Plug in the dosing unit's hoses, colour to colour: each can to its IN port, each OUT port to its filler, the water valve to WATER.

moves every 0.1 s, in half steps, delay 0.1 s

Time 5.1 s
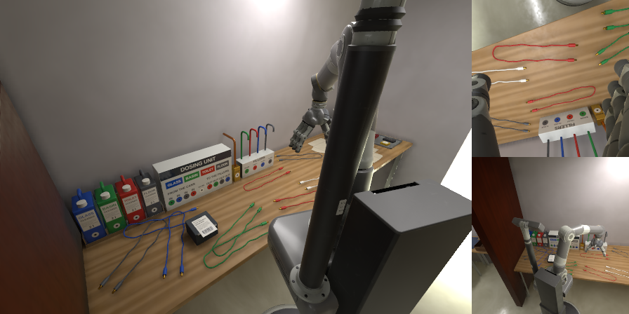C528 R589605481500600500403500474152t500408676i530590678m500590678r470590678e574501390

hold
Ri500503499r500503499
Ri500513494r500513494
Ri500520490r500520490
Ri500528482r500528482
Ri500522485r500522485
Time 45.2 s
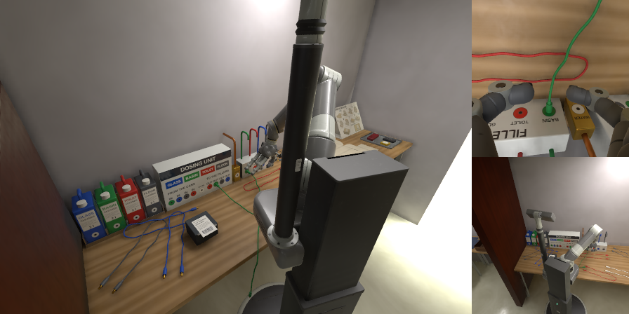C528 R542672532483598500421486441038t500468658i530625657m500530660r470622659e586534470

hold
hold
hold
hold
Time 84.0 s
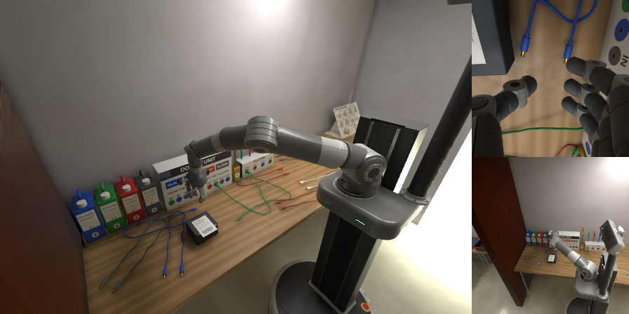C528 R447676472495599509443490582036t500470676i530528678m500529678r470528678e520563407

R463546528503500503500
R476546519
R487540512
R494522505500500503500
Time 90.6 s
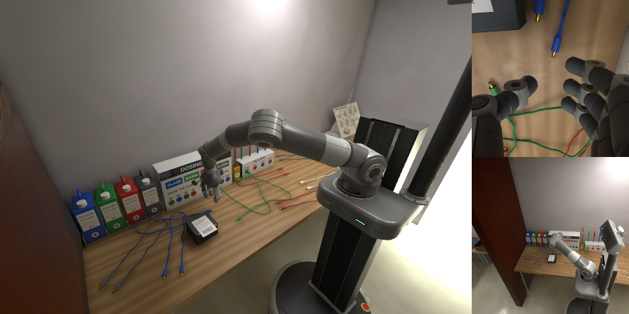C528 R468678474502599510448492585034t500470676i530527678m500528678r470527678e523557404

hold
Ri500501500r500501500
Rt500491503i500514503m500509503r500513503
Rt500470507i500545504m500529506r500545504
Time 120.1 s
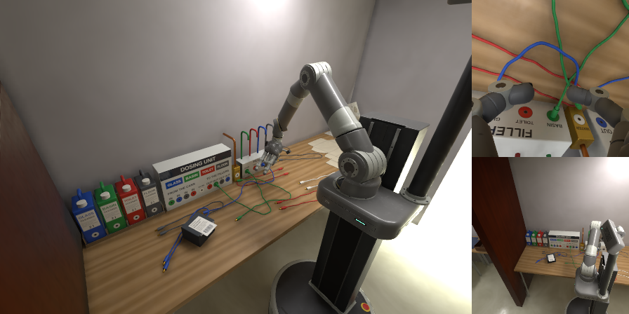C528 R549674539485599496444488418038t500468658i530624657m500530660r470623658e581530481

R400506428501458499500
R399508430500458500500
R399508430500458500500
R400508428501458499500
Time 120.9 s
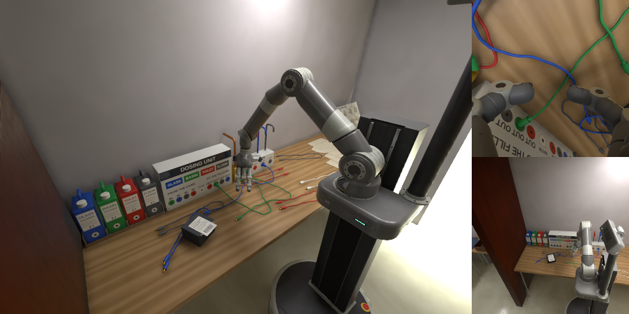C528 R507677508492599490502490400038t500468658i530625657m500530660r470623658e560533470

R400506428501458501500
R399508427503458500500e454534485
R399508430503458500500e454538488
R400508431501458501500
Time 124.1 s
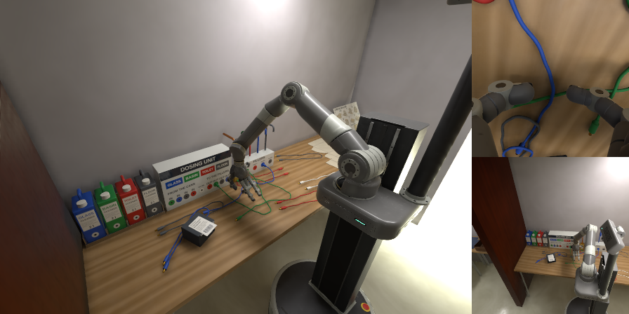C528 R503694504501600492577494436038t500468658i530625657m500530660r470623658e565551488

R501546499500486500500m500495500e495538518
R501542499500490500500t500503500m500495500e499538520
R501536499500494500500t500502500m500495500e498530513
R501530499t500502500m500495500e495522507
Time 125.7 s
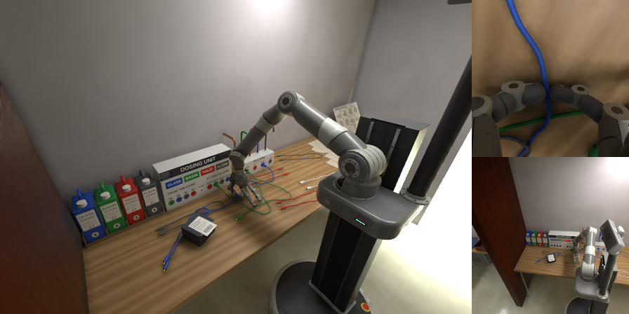C528 R503706504502600492583494445003t500482658i530625657m500509661r470623658e562561493

Rt500505497i500497502m500491494r500499500
Rt500510494i500493506m500483489r500496503
R503500497t500514492i500493506m500478485r500493506
R501480499i500492506r500493506
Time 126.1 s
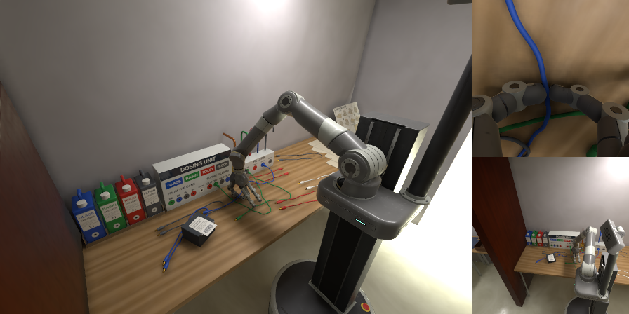C528 R503706504502600492583494445001t500483657i530622659m500508660r470620661e562561493

R502458496500504500500i500492506r500493505
R512442484500512500500i500492506r500494504
R523436469501520499500i500492505r500495503
R531436453500526500500i500492505r500494504
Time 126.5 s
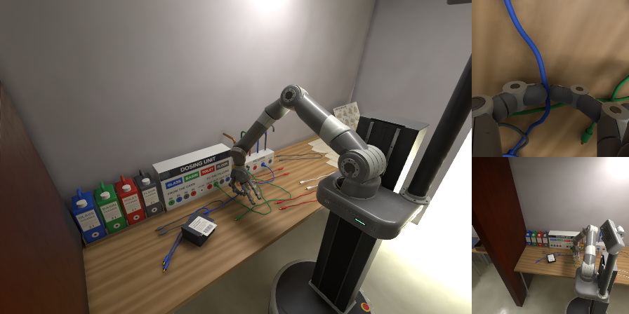C528 R504698502502600492581494441000t500484657i530613666m500507660r470611668e565554491

R536440441500528500500i500492505r500493504
R542444436499528499500i500492505
R542446433499528499500i500492504
R542446433499528499500r500496502
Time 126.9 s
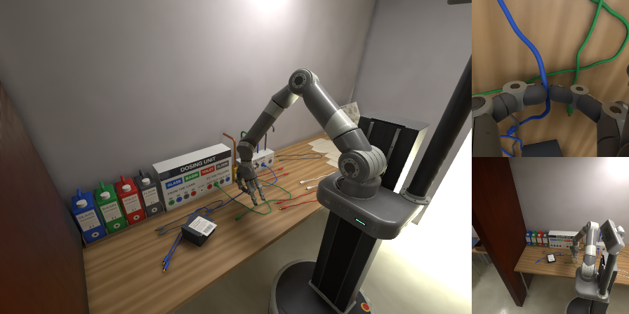C528 R513683488500600492565494424000t500484657i530602673m500507660r470603673e570537482

R543452437499526499500r500496502
R547486468499516499500i500496501
R549522504r500497501
R542548529497494500500r500497501
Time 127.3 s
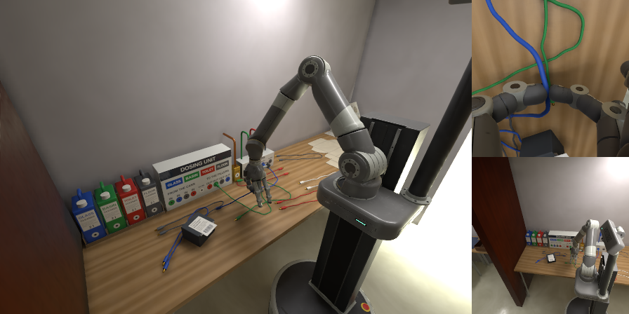C528 R523677478499600493552494415000t500484657i530596676m500507660r470599675e576524472

R533560540497488500500
R525560540499490499500r500497501
R518556535500492500500
R517556531503492500500
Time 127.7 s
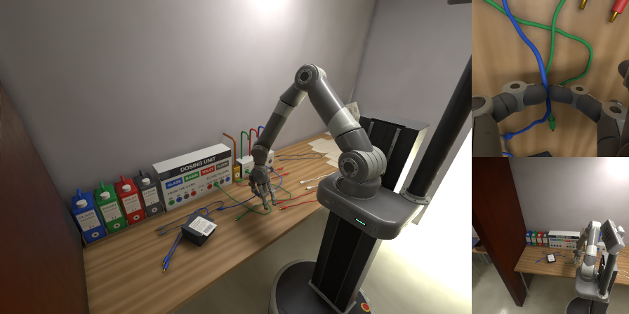C528 R530690486500600491558493419000t500484657i530594676m500507660r470595676e576532481

R516556526503492500500
R513550523500494500500
R510538520500496500500
R508522512
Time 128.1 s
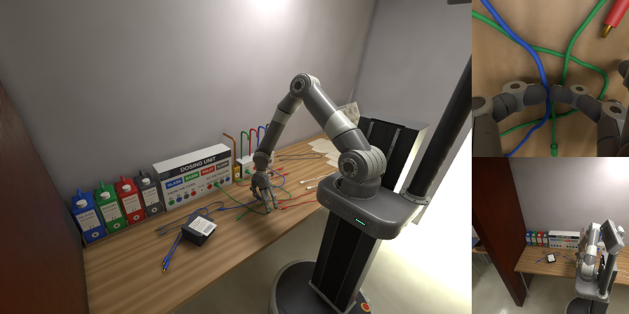C528 R533701491500600491562493421000t500484657i530594676m500507660r470594676e574542488

hold
hold
hold
R512492508501502501500
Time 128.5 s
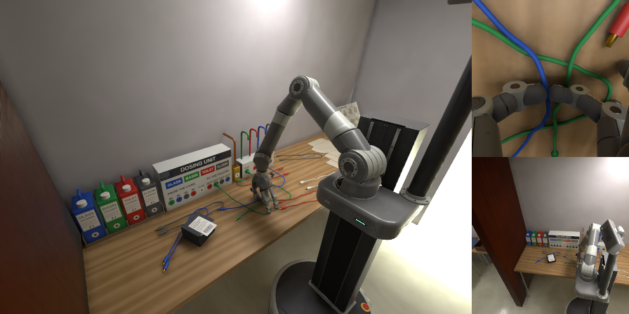C528 R534703493500600491562493422000t500484657i530594676m500507660r470595676e574544490

R528486516501504501500
R533484519501506501500
R527484518
R515492511500502500500t500511494i500500501m500481488
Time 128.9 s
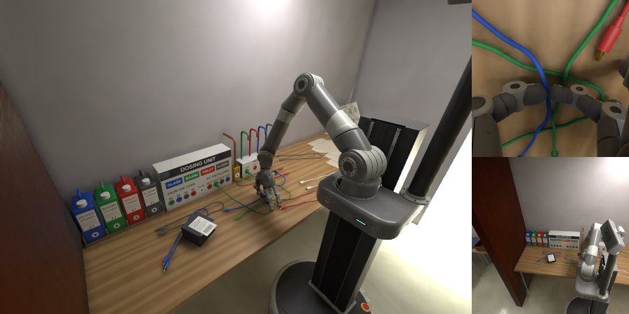C528 R539700496499600492560494420000t500484657i530594676m500507660r470595676e578542490

R506498503
hold
hold
hold
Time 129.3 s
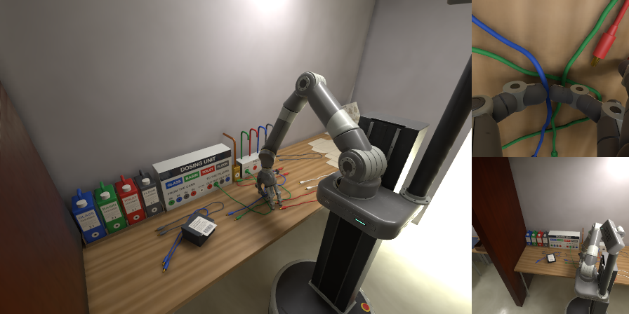C528 R540700497499600492559494420000t500484657i530594677m500507660r470595676e580541490

Ri500501499
Rt500505496i500508496m500490492r500508496
Rt500493500i500520488m500508498r500520489
Rt500485501i500523486m500521500r500522487
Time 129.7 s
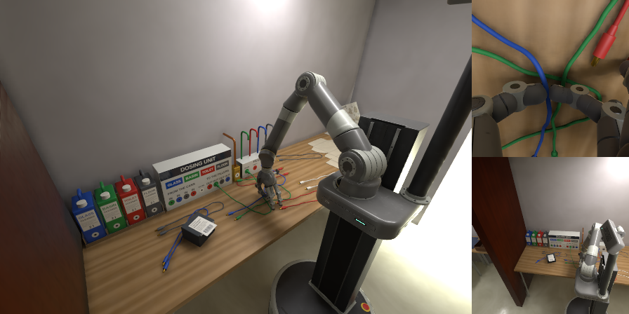C528 R540700497499600492559494420000t500484657i530598675m500508660r470598675e580541490

Rt500484502i500520487m500523501r500520487
Ri500513490r500514489
Rt500494500i500508493m500507500
Rt500498500
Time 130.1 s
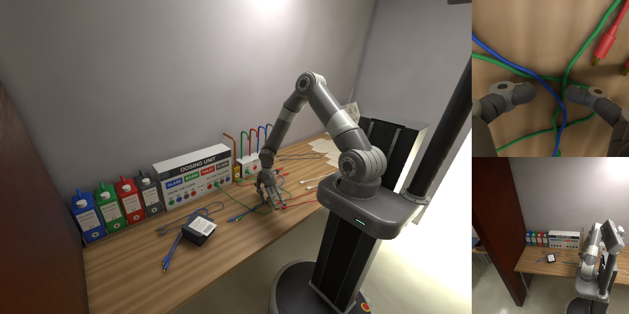C528 R540700497499600492559494420037t500469658i530621660m500530660r470622659e580541490

Ri500503497r500504496
Ri500503497
hold
Ri500503497
Ri500506495
hold
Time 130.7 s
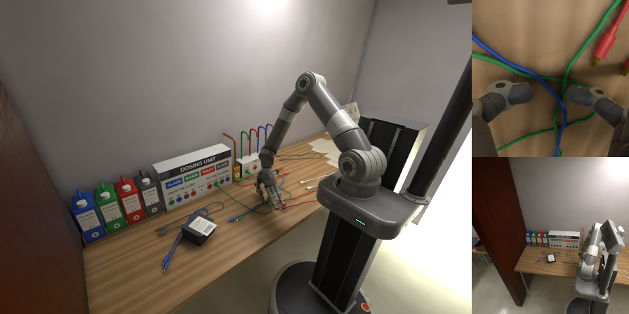C528 R540700497499600492559494420038t500468658i530618663m500530660r470622660e580541490

R500496500
R500476500
R496456498500502500500
R479450492500506500500
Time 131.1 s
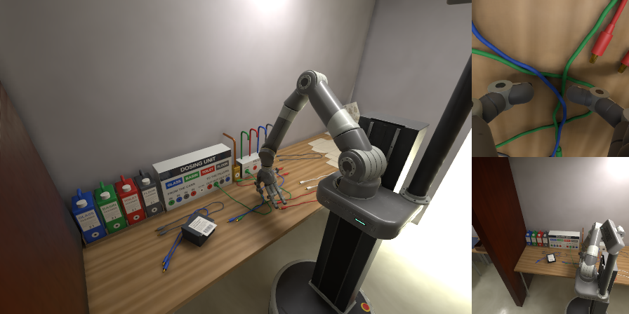C528 R540698497499600492559494420038t500468658i530624658m500530660r470622660e581539489

R457454482500510500500
R428472474499518501500
R405490467499524501500
R398498465499526501500
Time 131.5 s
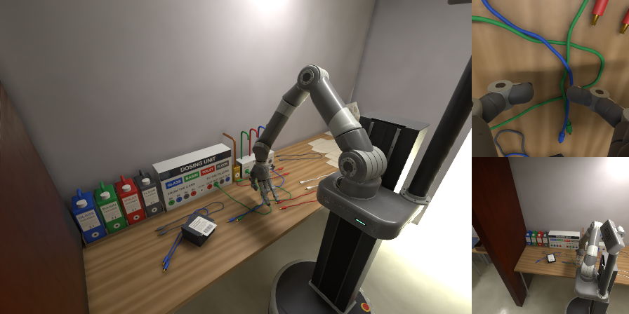C528 R528688493497600492550494414038t500468658i530624657m500530660r470622660e580534484

R399498462499528501500
R400496464500528503500
R398498465500526503500
R404502465500524503500
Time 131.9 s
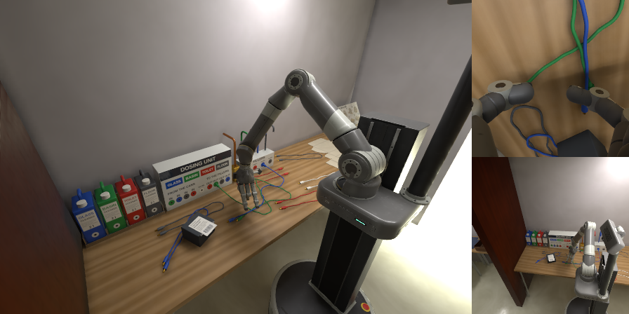C528 R505687484495600492530494405038t500468658i530624657m500530660r470622660e565537478

R414508470500522503500
R444522480500514503500
R475530490500506503500
R494520500
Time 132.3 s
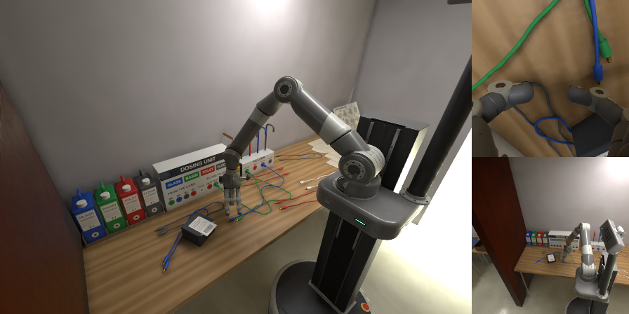C528 R489691479493599493517494402038t500468658i530624657m500530660r470622660e554542473

R499506501
hold
hold
R502494482500492500500
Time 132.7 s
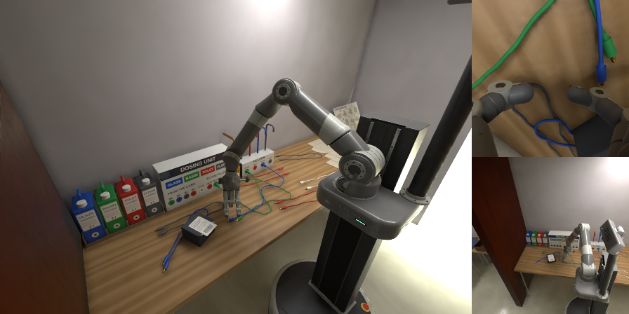C528 R489693479492599493517494402038t500468658i530624657m500530660r470622660e552544474

R505488461500484500500
R506484438501476499500
R505482422500470497500
R504488418500468497500
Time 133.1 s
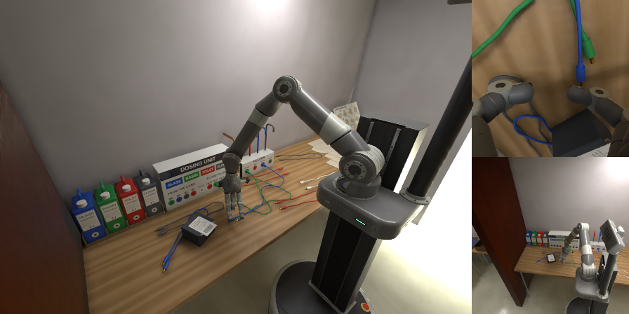C528 R490691471493599492528494404038t500468658i530624657m500530660r470622660e552541471

R504498427500470497500
R503514452501480499500
R501526480500492500500
R502520496
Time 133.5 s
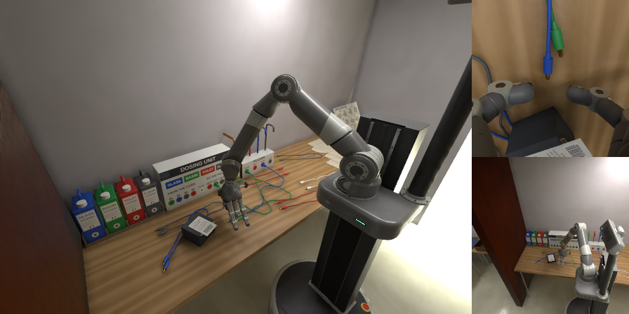C528 R491690455496600492547495412038t500468658i530624657m500530660r470622660e548539464

hold
hold
hold
R499520501t500505500m500496500r500503497
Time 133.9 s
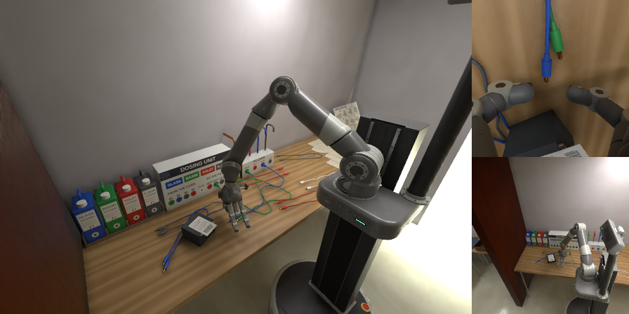C528 R491693455496600492548494412038t500468658i530624657m500530660r470622660e547541465

R499538501499498499500
R499544499t500505500m500495500
R497542500500498500500t500503500m500496500
R500536500t500503500m500496500
